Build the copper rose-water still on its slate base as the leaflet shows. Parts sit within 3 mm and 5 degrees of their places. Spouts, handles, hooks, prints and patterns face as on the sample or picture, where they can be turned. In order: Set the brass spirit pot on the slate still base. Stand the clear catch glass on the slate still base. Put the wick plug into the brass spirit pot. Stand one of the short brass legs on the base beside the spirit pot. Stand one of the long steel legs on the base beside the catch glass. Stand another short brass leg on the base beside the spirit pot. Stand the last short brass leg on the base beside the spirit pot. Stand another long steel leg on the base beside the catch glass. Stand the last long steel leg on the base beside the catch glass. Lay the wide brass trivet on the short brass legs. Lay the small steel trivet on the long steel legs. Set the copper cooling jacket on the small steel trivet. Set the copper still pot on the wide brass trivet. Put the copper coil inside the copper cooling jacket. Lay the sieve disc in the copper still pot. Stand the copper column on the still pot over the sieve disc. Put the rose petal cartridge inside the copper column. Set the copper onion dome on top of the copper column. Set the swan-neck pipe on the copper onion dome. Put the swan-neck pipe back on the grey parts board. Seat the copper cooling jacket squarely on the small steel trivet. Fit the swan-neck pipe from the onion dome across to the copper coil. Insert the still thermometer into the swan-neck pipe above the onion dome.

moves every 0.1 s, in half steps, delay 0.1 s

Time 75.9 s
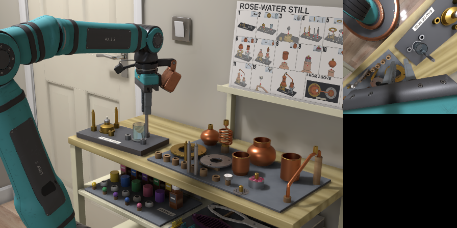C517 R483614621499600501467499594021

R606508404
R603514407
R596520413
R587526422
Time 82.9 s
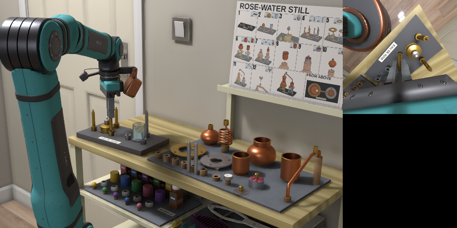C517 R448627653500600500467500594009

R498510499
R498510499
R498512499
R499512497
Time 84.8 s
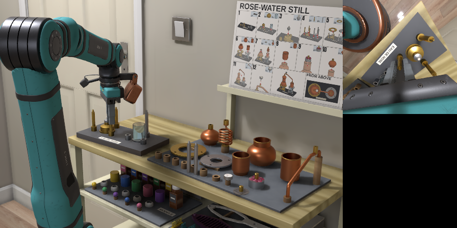C517 R448632653500600500467500594021

R499498497
hold
hold
hold
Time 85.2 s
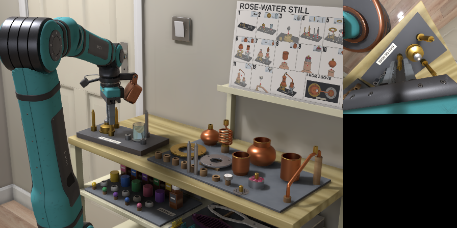C517 R448632653500600500467500594021

hold
R498496499
R498486499
R498474499
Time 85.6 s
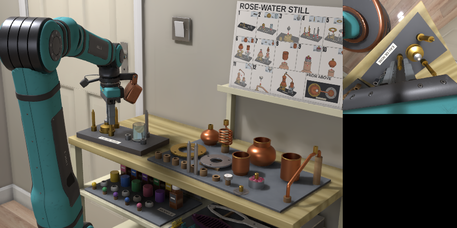C517 R448632653500600500467500594021

R499456497
R502444494
R512440485
R526440469500504500500
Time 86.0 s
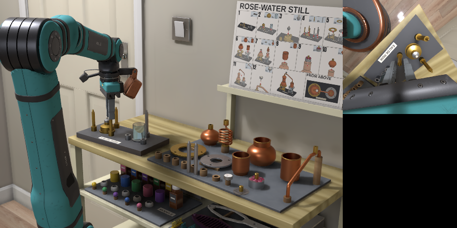C517 R448626653500600500467500594021

R550446443500512500500
R570450420500524500500
R583458407500534500500
R589468401498542499503
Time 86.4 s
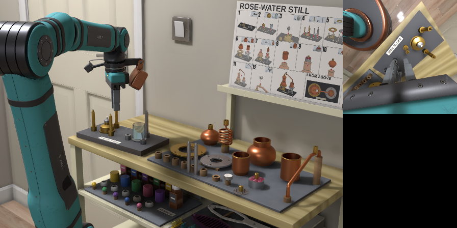C517 R455617646499600501472499596021

R591474400498548500500
R590478399498550498500
R590482400498550498500
R590484400498550498500
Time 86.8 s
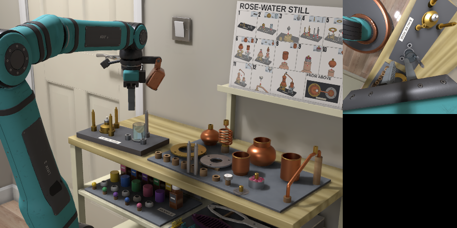C517 R470612629499600501498499600024

R591488400498550498500
R591492398498550498500
R590496399498550498500
R590498397498552499500
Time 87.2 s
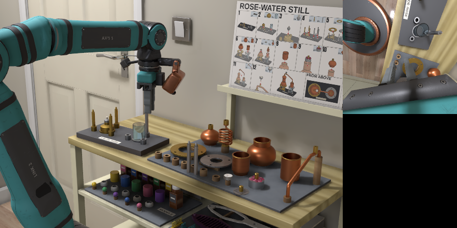C517 R485610613499600501526499597024

R592502398497550497500
R591508398497548497500
R587516403498540496500
R579524412499532498500
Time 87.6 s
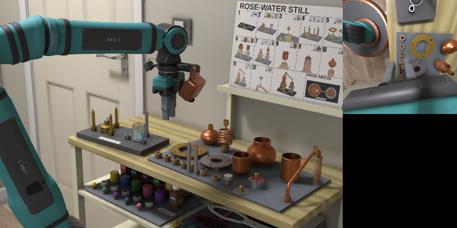C517 R500611597499600501552500585024

R563532429499522498500
R547538449
R524536470
R511530485
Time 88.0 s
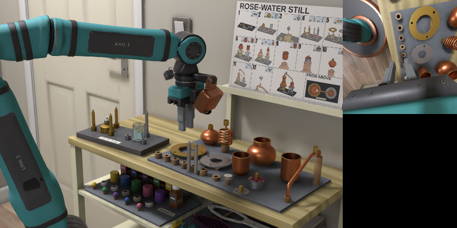C517 R512615584500600501564500577024

R503518495
R500508497
hold
hold
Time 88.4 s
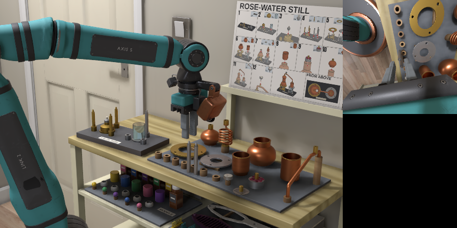C517 R513619583500600500565500576024

hold
R499506498
R499516498500502500500
R499530498
R497538500
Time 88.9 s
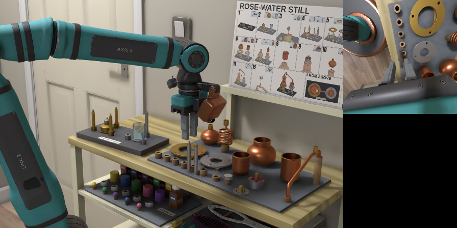C517 R513620583500600500565500576024

R497542500
R499542498
R499534498
R499524498
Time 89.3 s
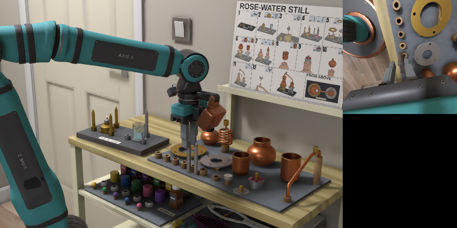C517 R513627583500600500565500576024

hold
hold
hold
R499498498500500500476
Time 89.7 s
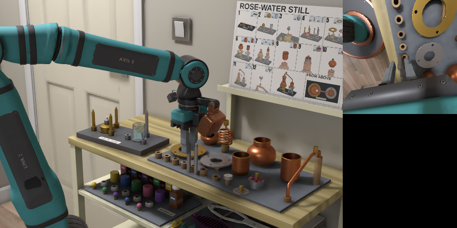C517 R513631583500600500565500576024

hold
hold
hold
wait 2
R497488500
